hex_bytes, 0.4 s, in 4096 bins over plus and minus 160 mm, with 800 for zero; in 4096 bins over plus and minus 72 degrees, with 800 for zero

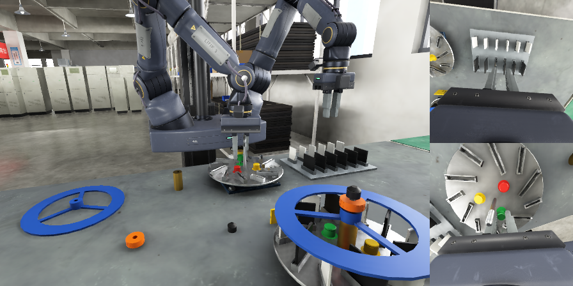R 69 233 666, -1 100 -1, -100 -1 8, 17. L 355 124 725, 0 100 0, 96 0 28, 19. Base. Camera 296, -1 28 96, 100 3 0

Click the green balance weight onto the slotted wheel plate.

8058068658027FB723FFF800800800800800800D43800800800
